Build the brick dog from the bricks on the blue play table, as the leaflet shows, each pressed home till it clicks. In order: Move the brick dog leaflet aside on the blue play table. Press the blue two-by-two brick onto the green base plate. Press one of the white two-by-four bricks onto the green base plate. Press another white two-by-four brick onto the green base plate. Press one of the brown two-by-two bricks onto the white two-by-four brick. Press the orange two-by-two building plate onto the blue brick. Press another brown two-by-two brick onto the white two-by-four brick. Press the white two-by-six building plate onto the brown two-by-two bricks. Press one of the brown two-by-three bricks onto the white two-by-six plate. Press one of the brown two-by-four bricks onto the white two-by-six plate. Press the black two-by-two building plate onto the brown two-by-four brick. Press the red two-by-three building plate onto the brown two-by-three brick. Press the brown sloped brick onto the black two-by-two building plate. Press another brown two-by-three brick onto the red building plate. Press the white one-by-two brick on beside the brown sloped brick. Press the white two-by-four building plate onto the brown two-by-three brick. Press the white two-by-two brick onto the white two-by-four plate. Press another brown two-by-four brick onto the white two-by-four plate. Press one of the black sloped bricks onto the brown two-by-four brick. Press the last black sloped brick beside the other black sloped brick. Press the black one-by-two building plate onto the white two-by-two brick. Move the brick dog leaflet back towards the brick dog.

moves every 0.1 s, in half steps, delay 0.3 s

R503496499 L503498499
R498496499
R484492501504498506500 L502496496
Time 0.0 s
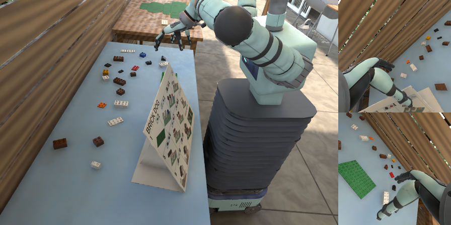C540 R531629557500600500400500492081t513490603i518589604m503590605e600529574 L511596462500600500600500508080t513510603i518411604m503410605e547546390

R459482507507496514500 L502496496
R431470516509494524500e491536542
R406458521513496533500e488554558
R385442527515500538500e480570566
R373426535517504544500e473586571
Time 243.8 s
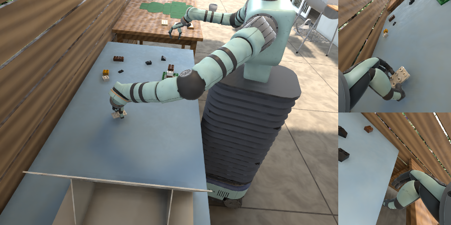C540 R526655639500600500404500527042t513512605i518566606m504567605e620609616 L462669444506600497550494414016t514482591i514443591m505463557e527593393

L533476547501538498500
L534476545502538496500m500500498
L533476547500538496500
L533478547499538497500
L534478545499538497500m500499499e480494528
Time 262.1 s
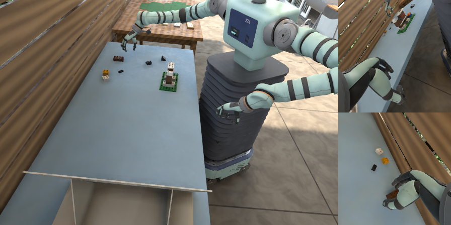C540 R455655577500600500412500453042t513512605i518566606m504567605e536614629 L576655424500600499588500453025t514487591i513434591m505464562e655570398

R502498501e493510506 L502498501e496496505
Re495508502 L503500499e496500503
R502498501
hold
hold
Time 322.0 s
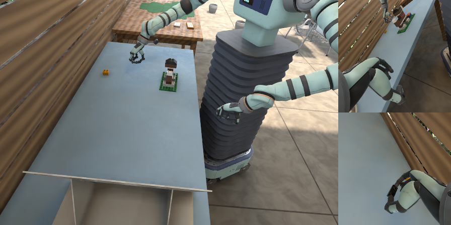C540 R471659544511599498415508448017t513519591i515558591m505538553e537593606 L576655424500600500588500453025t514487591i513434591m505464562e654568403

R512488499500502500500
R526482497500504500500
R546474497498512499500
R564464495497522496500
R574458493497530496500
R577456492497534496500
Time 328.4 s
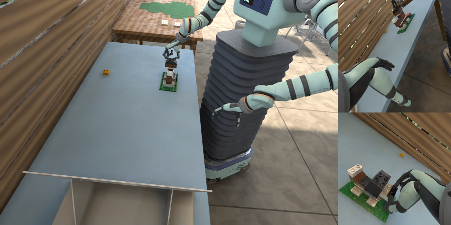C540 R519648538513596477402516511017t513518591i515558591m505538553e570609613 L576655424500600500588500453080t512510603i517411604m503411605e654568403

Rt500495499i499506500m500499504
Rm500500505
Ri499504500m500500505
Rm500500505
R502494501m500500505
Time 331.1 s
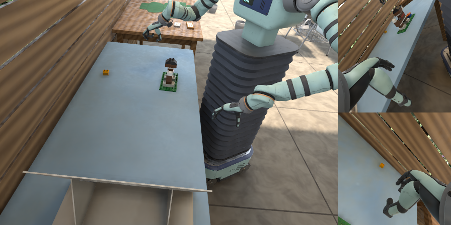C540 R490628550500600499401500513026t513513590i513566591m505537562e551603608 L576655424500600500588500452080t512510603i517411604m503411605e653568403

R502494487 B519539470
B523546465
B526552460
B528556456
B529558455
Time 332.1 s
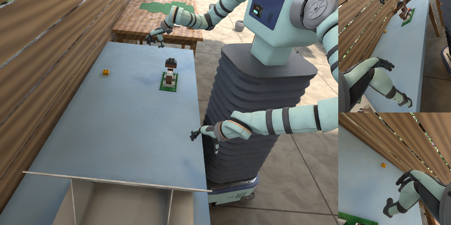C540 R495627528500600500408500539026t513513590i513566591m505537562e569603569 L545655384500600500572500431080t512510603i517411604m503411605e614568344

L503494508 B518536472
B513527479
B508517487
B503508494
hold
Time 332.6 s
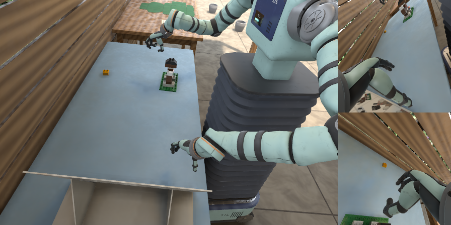C540 R494627518500600500413500550026t513513590i513566591m505537562e574603551 L527655370500600500564500423080t512510603i517411604m503411605e591568321

hold
hold
hold
hold
hold
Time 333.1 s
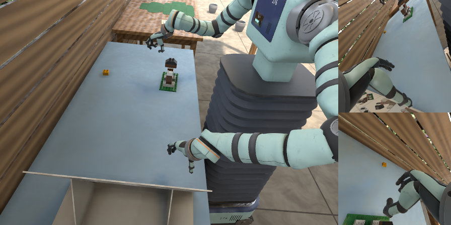C540 R495627518500600499414500551026t513513590i513566591m505537562e574603549 L526655369500600500563500422080t512510603i517411604m503411605e589568319

hold
hold
hold
hold
hold
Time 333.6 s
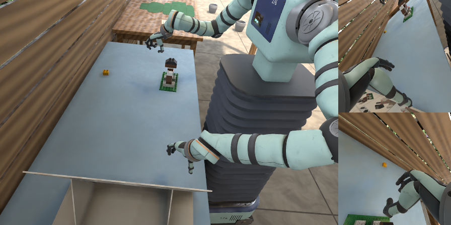C540 R495627518500600500414500551026t513513590i513566591m505537562e574603549 L526655369500600500563500422080t512510603i517411604m503411605e589568319

L496488494500498500500t500492501i500507501m500503500
L490474489500496500500t500486501i500513501m500509500
L483460481498486499500t500483501i500516501m500512500
L477452474495476496500t500485501i500514501m500512500
L477452474494470495500t500493500m500512500
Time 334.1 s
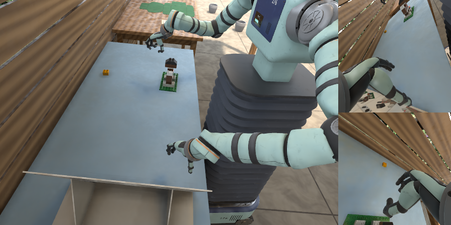C540 R495627518500600500414500551026t513513590i513566591m505537562e574603549 L525653368500600500564500423076t512504604i517417605m503414605e589566319

L480458477495466496500t500495500i500506500m500512500
L481462480496464494500t500496500i500505500m500505500
L482464478496462494500t500496500m500505500
L483464481496462494500t500496500m500501500
L483464481496464494500t501488499i500507499m500504499
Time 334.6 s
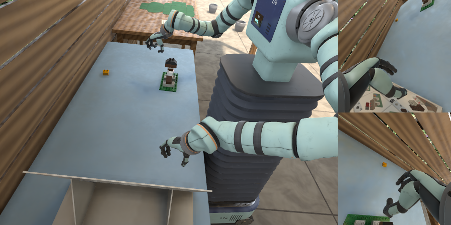C540 R495627518500600500414500551026t513513590i513566591m505537562e574603549 L519641361505600496583493444046t512490604i517432605m503431605e589559317

L483462481496464494500t500499500i500501500m500501500
L481462480497464492500i500499500m500502500
L483464481497464492500
L483464479499464493500
L483464479499464493500
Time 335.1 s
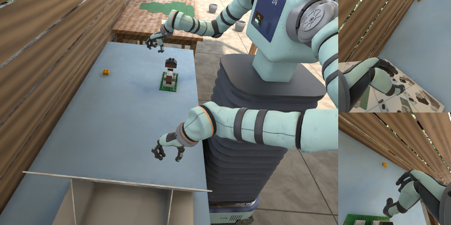C540 R495627518500600500414500551026t513513590i513566591m505537562e574603549 L514632355513599497596486477036t513484604i517436605m503434605e588555316

L481464480499464493500
L483464481499464493500
L483462479500464491500
L483462479502464492500
L483464481501464494500
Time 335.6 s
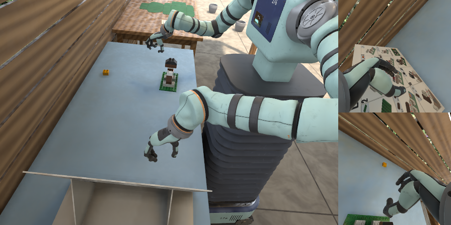C540 R495627518500600500414500551026t513513590i513566591m505537562e574603549 L509623349521598502597479511039t512486604i517435605m503435605e585552317

L483464479501464494500
L482464478503464493500
L483464479503464493500
L483464479503464495500
L483464479503466495500
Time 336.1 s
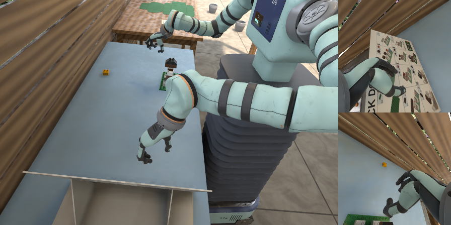C540 R495627518500600500414500551026t513513590i513566591m505537562e574603549 L504614343525596513586472543039t512486604i517435605m503435605e580548318

L484464477503466493500
L483466476505464494500
L483466476504464495500
L483466476504464495500
L483466476504464495500
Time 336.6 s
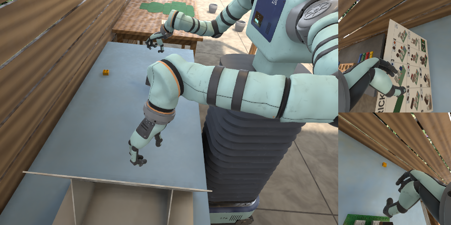C540 R495627518500600500414500551026t513513590i513566591m505537562e574603549 L499605336525593526565464567039t512486604i517435605m503435605e575545319

L481468475506464496500
L481468475505464498500
L482470474505464498500
L480474473505464498500
L477480469507464499500
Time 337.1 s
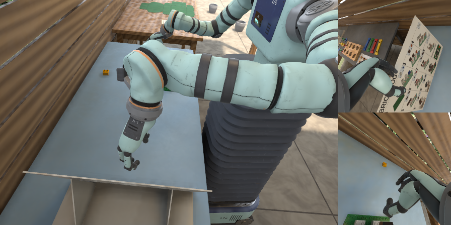C540 R495627518500600500414500551026t513513590i513566591m505537562e574603549 L493596330517591539537458583039t512486604i517435605m503435605e569542322

L474488466507466499500
L474512466504472500500
L475536468503478499500
L483550479502486501500
L494554490
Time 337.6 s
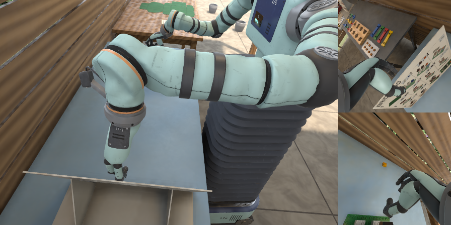C540 R495627518500600500414500551026t513513590i513566591m505537562e574603549 L485594321505587548508451587039t512486604i517435605m503435605e561543327

L500542496
L502524501
L504508502
hold
hold
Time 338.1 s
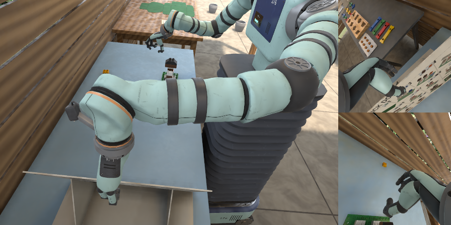C540 R495627518500600500414500551026t513513590i513566591m505537562e574603549 L483606317502587550503450587039t512486604i517435605m503435605e557549330

hold
hold
L501506507t500499500i500501500
L501516512500502500500t501493500i500505500m500502500
L503524517t500498500i500502500
L503528521500502500500t500496500i500505500m500505500
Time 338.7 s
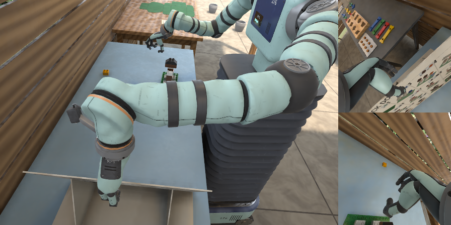C540 R495627518500600500414500551026t513513590i513566591m505537562e574603549 L483607318501587549503451587039t512486604i517435605m503435605e557550330

L503528521t500496500i500505500
L502526519t500496500m500505500
L504522515t500496500i500505500m500505500
L503514512t500496500i500505500
Lt500496500m500505500
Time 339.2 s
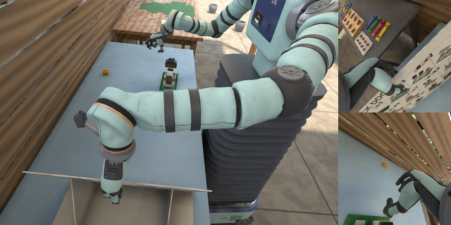C540 R495627518500600500414500551026t513513590i513566591m505537562e574603549 L483615322503587549504451587027t513480604i517442605m503440605e557554331

L503498504t500498500m500501500
Lt501491498i500506498m500503499
Lt500499500i500502500m500502500
Lt500497500i500504500m500504500
Lt499499501
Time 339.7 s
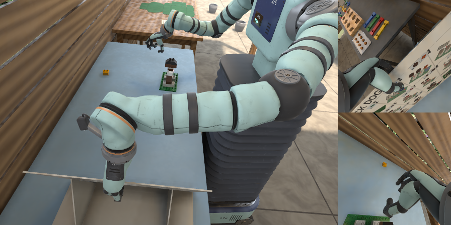C540 R495627518500600500414500551026t513513590i513566591m505537562e574603549 L483618324502587549504451587017t513476604i517447605m503445605e557555331

Lt499497500i500504500m500504500
Lt500496500i500505500m500504500
Lt500495500i501500500m500504500
Li500499500m500504500
Lt500496500m500505500
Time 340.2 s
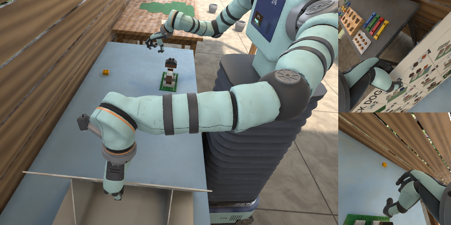C540 R495627518500600500414500551026t513513590i513566591m505537562e574603549 L483618324502587549504451587008t513471604i517451606m503450605e557555331

Lt500496500i500499500m500499500
Lt500496500m500499500
Lt500494497i500506498m500503498
Lt502484492i499513495m501508496
Lt503476487i499518492m501512495
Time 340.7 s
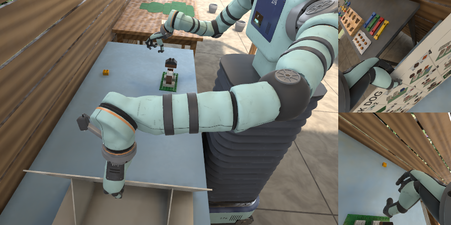C540 R495627518500600500414500551026t513513590i513566591m505537562e574603549 L483618324502587549504451587002t513466605i518450605m503451606e557555331

L502496501t503475486
hold
Lt504476487
Li502516493
Lm500510495
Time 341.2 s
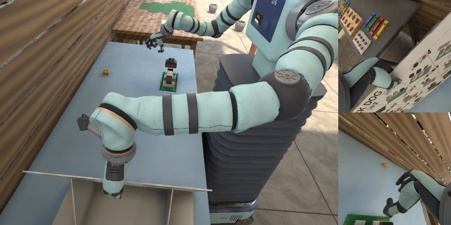C540 R495627518500600500414500551026t513513590i513566591m505537562e574603549 L483618324502587549504451587000t512464603i514454604m504453605e557555331

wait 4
L504494502
hold
L504494502
hold
hold
L503492508497500501500
L504488515496500500500
L503484521491500500500
L505482527488500501500
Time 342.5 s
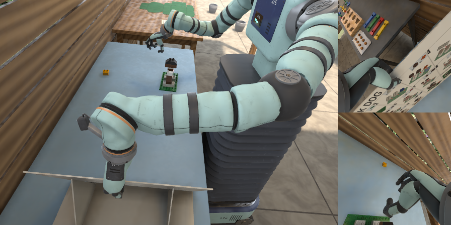C540 R495627518500600500414500551026t513513590i513566591m505537562e574603549 L483618324502587549504451587000t512464603i514454604m503454605e557554330

L505478531487500500500t503476487i502516492
L503480530487500500500
L504484524491500500500
L503488517496500500500i497513494
L502486510497500501500
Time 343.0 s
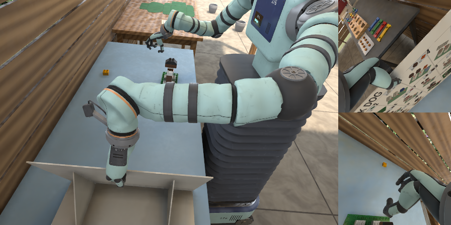C540 R495627518500600500414500551026t513513590i513566591m505537562e574603549 L483614330502592540505460592000t513464603i517454605m503454605e558552329

L503480504
L504468502i500515493
L504458502i501517492
L502446501
L503438504
